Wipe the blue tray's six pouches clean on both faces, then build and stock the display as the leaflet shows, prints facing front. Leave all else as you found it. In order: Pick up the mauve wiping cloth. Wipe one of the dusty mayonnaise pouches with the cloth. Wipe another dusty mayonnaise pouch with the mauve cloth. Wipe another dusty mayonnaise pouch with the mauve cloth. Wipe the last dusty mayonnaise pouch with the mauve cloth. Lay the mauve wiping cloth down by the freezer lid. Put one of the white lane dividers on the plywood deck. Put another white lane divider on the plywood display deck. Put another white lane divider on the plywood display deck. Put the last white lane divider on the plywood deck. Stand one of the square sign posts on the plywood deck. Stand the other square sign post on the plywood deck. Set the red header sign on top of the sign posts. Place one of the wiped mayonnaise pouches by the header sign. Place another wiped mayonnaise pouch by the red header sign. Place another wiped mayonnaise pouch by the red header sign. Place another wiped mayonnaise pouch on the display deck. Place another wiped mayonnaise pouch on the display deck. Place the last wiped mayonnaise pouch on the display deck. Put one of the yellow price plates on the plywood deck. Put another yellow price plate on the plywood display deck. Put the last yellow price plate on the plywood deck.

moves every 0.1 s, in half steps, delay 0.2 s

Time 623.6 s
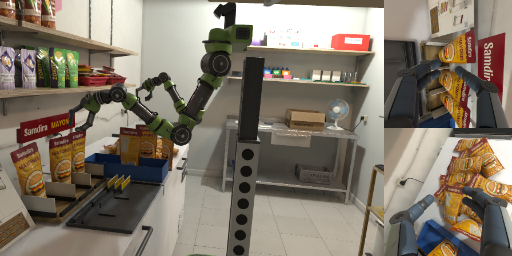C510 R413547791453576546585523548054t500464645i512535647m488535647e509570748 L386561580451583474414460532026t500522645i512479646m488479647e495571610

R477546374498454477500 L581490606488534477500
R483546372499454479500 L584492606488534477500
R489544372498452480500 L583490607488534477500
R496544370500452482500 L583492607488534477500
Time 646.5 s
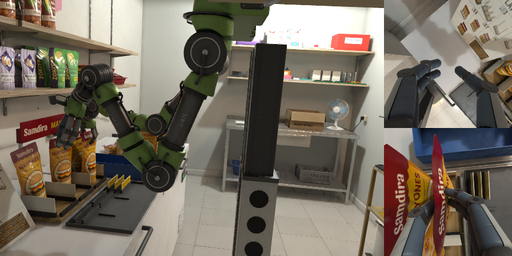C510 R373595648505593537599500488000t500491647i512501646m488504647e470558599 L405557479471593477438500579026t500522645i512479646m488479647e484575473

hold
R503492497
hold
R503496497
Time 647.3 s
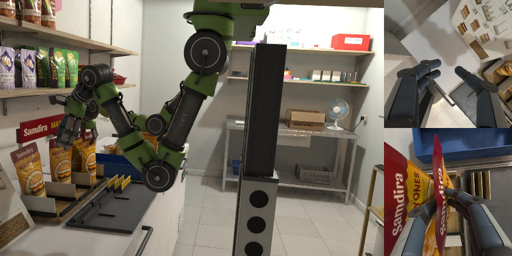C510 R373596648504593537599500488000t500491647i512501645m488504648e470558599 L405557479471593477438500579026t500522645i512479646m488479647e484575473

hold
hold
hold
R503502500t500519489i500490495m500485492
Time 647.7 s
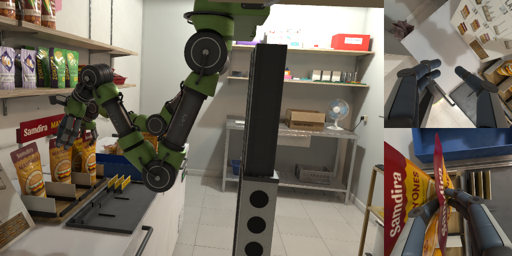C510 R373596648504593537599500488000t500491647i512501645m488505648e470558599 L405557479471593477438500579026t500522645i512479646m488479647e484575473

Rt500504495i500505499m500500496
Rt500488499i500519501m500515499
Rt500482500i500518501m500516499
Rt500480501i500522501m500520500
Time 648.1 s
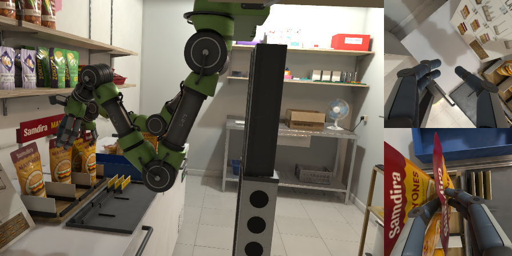C510 R373597648504593537599500488000t500491645i512504645m488506647e470558599 L405557479471593477438500579026t500522645i512479646m488479647e484575473

Rt500489500i500512500m500512500
Rt500497499i500506500m500506500
Rt500501500
Ri500499500
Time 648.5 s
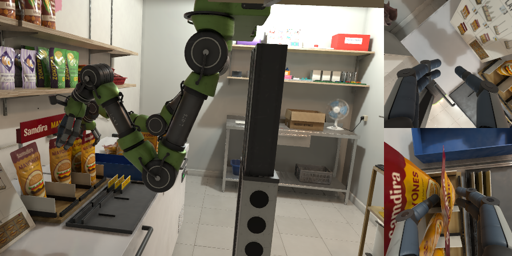C510 R373597648504593537599500488036t500472646i512526646m488525646e470558599 L406557479471593477438500579026t500522645i512479646m488479647e484575473

hold
hold
hold
hold
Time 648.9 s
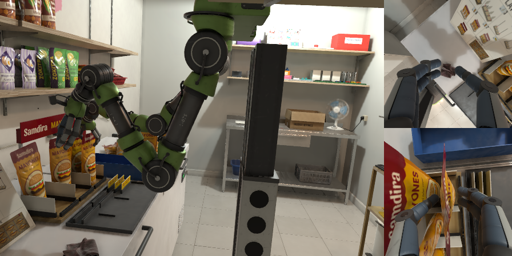C510 R373597648504593537599500488034t500474646i512525646m488525646e470558599 L405557479471593477438500579026t500522645i512479646m488479647e484575473

hold
R503500500
hold
hold
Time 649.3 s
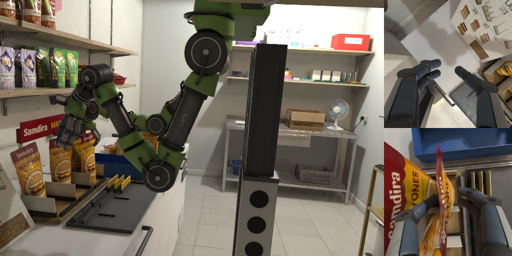C510 R373597648504593537599500488034t500474646i512525646m488525646e470558599 L405557479471593477438500579026t500522645i512479646m488479647e484575473

R503498500
hold
hold
hold
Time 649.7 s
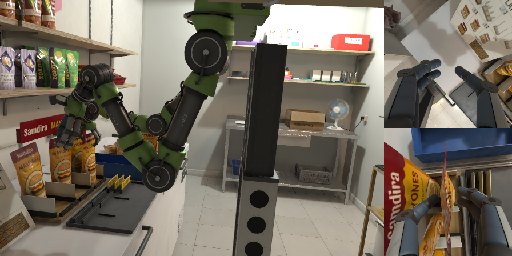C510 R373597648504593537599500488034t500474646i512525646m488525646e470558599 L405557479471593477438500579026t500522645i512479646m488479647e484575473

hold
R502472494
R502442488
R498412483
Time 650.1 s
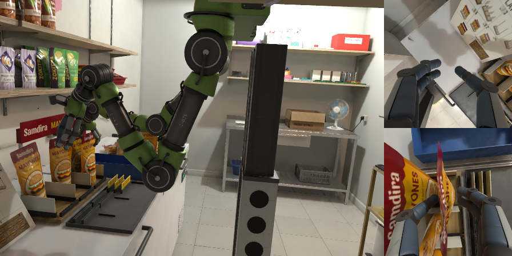C510 R373597648504593537599500488034t500474646i512525646m488525646e470558599 L405557479471593477438500579026t500522645i512479646m488479647e484575473

R501396480
R502388481
R507386488502500501500
R522394518505496509500
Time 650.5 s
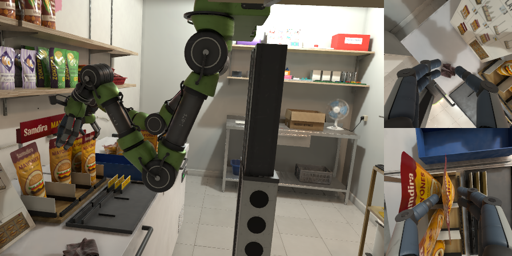C510 R373583645504593537599500488034t500474646i512525646m488525646e467556599 L405557479471593477438500579026t500522645i512479646m488479647e484575473

R540404549509490520500
R560412575514486527500
R573416584519486531500
R583416582523486532500
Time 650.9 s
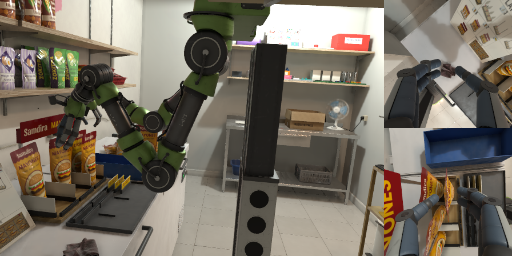C510 R376566649496592540599508492034t500474646i512525646m488525646e470557601 L405557479471593477438500579026t500522645i512479646m488479647e484575473

R590414574526488532500
R593412561527490530500
R596410550528492529500
R596410540531492525500
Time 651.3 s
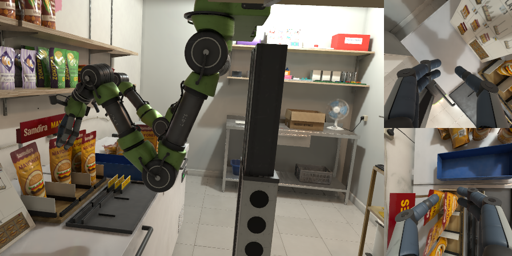C510 R389552663476583550596526502034t500474646i512525646m488525646e481564605 L406557479471593477438500579026t500522645i512479646m488479647e484575473

R595414532531494523500
R580428522526496519500
R561446514520498514500
R536468506
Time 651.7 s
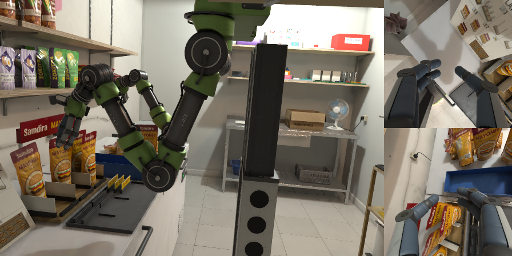C510 R404537670463569562591539512034t500474646i512525646m488525646e491569605 L405557479471593477438500579026t500522645i512479646m488479647e484575473

hold
R506494499502500501500
hold
hold
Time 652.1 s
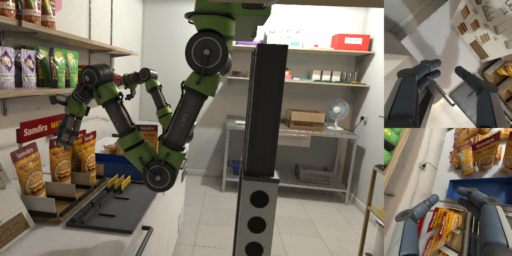C510 R410532671459563566589542515034t500474646i512525646m488525646e494570605 L406557479471593477438500579026t500522645i512479646m488479647e484575473

hold
B500499500
B500495500
B500488500
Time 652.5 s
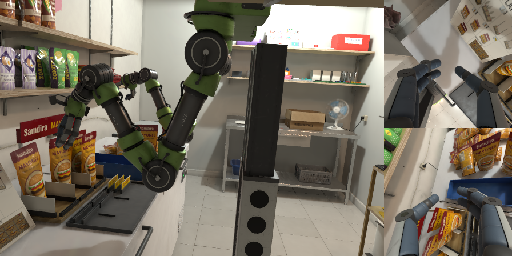C510 R410532672459563566589543515034t500474646i512525646m488525646e494570605 L405557479471593477438500579026t500522645i512479646m488479647e484575474

B500481500
B500476500
B500470500
B500464500
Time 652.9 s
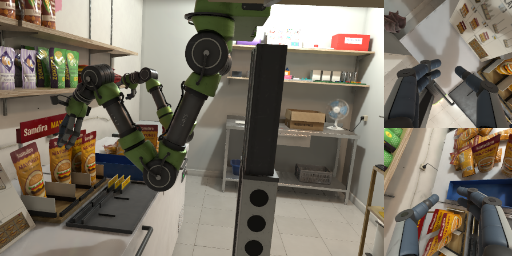C510 R410531676459563566589543515034t500474646i512525646m488525646e495570612 L406558484471593477438500579026t500522645i512479646m488479647e485575481

B500459500
B500455500
B500451500
B500447499
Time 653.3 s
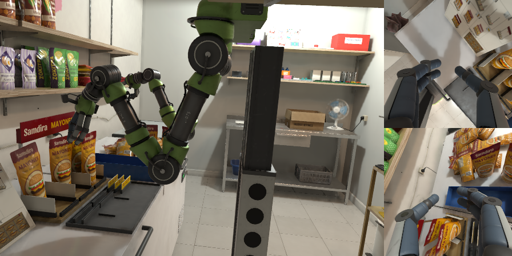C510 R413532696459563566589543515034t500474646i512525646m488525646e497570629 L408557503471593477438500579026t500522645i512479646m488479647e487575498

B500443499
B500440500
B501437500
B500435500
